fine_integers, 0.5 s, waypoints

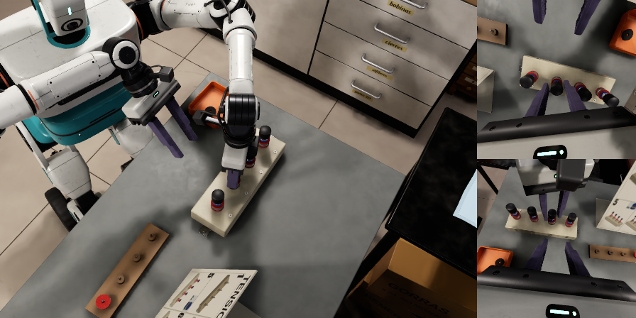R 439 66 157, 54 18 -82, 32 -95 0, 46. L 550 129 101, 0 0 -100, -66 75 0, 40. Base. Camera 957 -275 1135, -36 36 -86, 63 77 6
43914,6574,15663,-28685,-4675,-9045,4561,54952,12948,10081,-11077,29382,42,4036,0,0,0

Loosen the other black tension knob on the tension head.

43936,6560,15657,-28686,-4675,-9042,4561,54965,12971,9358,6843,30634,34,4036,-13,-2,1
